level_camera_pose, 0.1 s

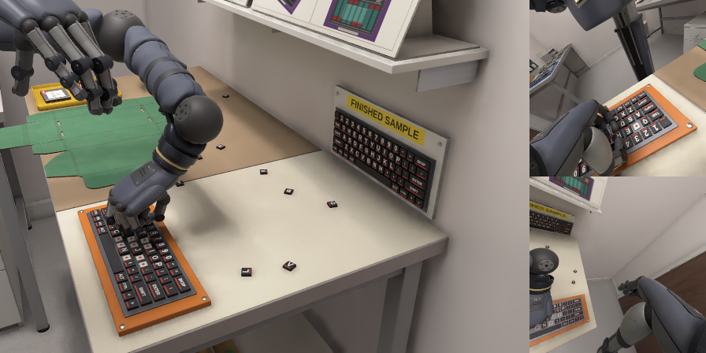R -219 172 515, 0 100 0, 95 0 -32, 96, tips 15 -12 123, 21 106 124, 4 106 125, -13 107 122, -28 104 102. L -211 467 684, -6 99 12, 89 0 46, 4, tips 18 -33 106, 18 -59 109, 6 -43 67, -10 -41 60, -22 -41 54. Base. Camera 485, 0 47 88, 100 0 0
R445543379500600500595500468096t500500500i500500500m500500500r500500500l500500500 L447617421494599512589500546004t500500500i500500500m500500500r500500500l500500500 B500500500

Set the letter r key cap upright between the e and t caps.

L447618421493599512589501545008t500504502i500497500r500500499
